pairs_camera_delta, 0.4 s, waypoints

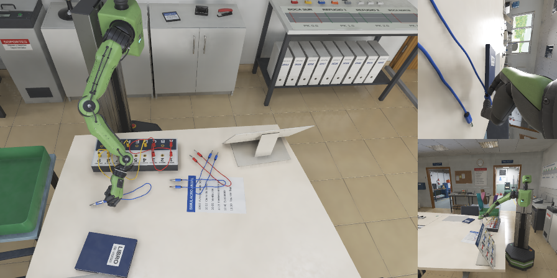R -484 296 1398, -73 64 23, 43 70 -57, 3, tips 17 33 107, 18 58 108, 7 44 63, -10 43 56. Base. Camera 1358, 8 -63 -77

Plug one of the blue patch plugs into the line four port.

position x=+71 y=-48 z=-32 rotation rx=-0.7 ry=-8.9 rz=+3.6 grip=-3 thumb thumb_x=+1 thumb_y=+5 thumb_z=-2 index index_x=+0 index_y=-5 index_z=-2 middle middle_x=+0 middle_y=+0 middle_z=+0 ring ring_x=+0 ring_y=+0 ring_z=+0 | base forward=+0 left=+0 turn_left=+0.0
